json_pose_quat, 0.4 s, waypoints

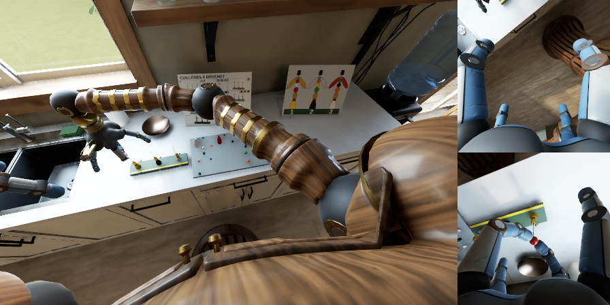R 602 322 158, 0 0 -100, 91 41 0, 13, tips 0 -17 162, 118 0 177, 0 16 161, -115 0 177. L 265 360 484, 0 0 -100, 15 -99 0, 195, tips 0 110 179, 110 0 179, 0 -110 179, -110 0 179. Base. Camera 102 -16 749, 52 -17 -84, -30 -95 0
{"right": {"position": [0.602, 0.322, 0.158], "rotation": [0.000, -0.545, -0.838, 0.000], "gripper": 0.013, "thumb": [0.000, -0.017, 0.162], "index": [0.118, 0.000, 0.177], "middle": [0.000, 0.016, 0.161], "ring": [-0.115, 0.000, 0.177]}, "left": {"position": [0.265, 0.360, 0.484], "rotation": [0.000, 0.997, 0.073, 0.000], "gripper": 0.195, "thumb": [0.000, 0.110, 0.179], "index": [0.110, 0.000, 0.179], "middle": [0.000, -0.110, 0.179], "ring": [-0.110, 0.000, 0.179]}, "base": [0.000, 0.000, 0.000]}

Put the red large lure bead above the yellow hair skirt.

{"right": {"position": [0.602, 0.321, 0.142], "rotation": [-0.002, -0.545, -0.839, 0.003], "gripper": 0.000, "thumb": [0.000, -0.013, 0.159], "index": [0.117, 0.000, 0.177], "middle": [0.000, 0.013, 0.160], "ring": [-0.116, 0.000, 0.177]}, "left": {"position": [0.265, 0.361, 0.484]}}
